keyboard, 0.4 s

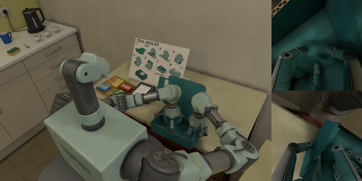R 219 909 713, -3 100 2, -80 -3 59, 3, tips 0 -13 144, 5 6 141, -5 6 141. L 107 933 815, 1 100 0, -79 1 62, 56, tips 0 37 147, 29 -20 146, -31 -18 147. Base. Camera 951, -7 63 77, 99 11 0

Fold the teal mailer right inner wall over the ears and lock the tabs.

R> f1 z17 L> index 2 1 -1
